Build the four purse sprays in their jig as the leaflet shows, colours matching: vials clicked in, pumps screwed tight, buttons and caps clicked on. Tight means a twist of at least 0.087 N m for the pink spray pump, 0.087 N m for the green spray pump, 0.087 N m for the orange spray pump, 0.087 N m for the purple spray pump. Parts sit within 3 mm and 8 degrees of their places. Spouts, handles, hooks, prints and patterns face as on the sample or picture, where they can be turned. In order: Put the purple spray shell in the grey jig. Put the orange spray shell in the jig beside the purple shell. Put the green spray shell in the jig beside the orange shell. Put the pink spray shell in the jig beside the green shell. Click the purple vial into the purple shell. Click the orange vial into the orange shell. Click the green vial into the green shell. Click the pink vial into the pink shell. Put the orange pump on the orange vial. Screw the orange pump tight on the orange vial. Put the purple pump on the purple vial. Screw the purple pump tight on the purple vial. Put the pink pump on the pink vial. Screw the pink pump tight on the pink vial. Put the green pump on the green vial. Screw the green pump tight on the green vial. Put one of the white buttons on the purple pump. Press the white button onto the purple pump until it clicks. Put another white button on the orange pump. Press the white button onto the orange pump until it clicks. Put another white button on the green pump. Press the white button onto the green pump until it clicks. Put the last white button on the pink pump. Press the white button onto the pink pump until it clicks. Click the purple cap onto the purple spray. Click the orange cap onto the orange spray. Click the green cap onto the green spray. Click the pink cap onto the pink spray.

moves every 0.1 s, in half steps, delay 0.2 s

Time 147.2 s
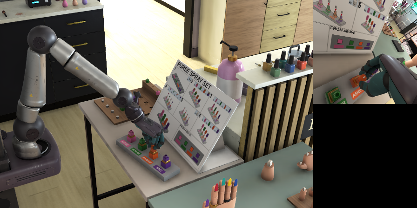C531 R497736568499600501596501473009t513535623i524560625m506558624r490543556l478542551e400630579

R500498500498620498500
R500498500498628500500
R498498502498634500500
R498500502498634502500
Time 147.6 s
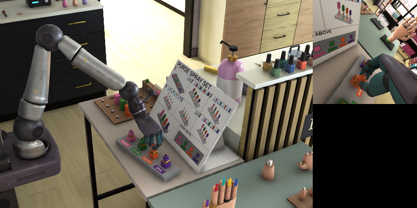C531 R497736568500600501568501426009t514535624i523560625m506557624r490543556l478542551e402636597

R498500502500634502500t505523490m499494497
R498502502500628502500
R498504502502610502500
R498504502503584504500
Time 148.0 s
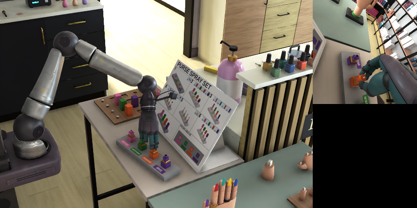C531 R497735568501600500499500400008t514535624i523561625m506557624r490543556l478542551e414650612

R498504502503550504500t505523490i498483494m500493497
Rt504519493i498485495m501496498
R498500500t504516494i498487495m501497499
hold
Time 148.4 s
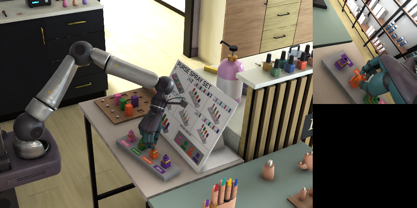C531 R497736569501600499449500414008t514536623i524561625m505557624r490543556l478542551e426659614

Rt503515495
hold
hold
Rt504517494i497487496
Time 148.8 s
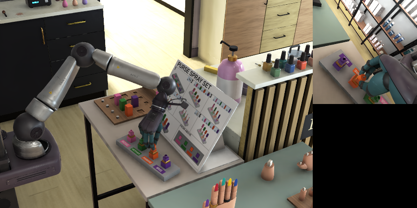C531 R497736569500600500446500416009t515536623i525561625m506558625r490543556l478542551e427660614

R500500498
hold
R499500496500502500500
hold
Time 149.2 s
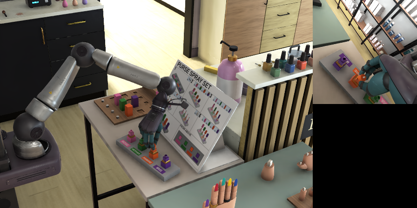C531 R497736569500600500446500416009t515535624i525561625m506557625r490543556l478542551e427660613

R500498498
Rt503516494m500497499
Rt503514495i497488496m500498499
R500498498502498500500t501506498i498495498m500499499
R500498498502494500500t500499500i500501500m500501500
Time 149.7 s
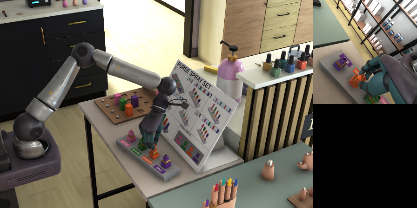C531 R497736569500600500445500416009t515535624i525561626m506558625r490543556l478542551e427660613

R498498498500492500500t500498500i500503500m500502500
R498498498500490500500t500496500i500504500m500504500
R498498498500478500500t500493500i500506499m500509500r500499502l500499501
R500498498500456500500i499505500r500498506l500500503
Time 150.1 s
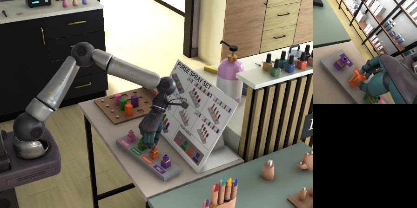C531 R497736569500600500448500415014t514533624i525563626m506559625r490543556l478542551e427660613

R500498498500426498500i499502500r500499504l500499504
R500498498500400498500r500497504l501497504
R498498498500380500500m500500501r500498504l501498505
R498498498500372500500
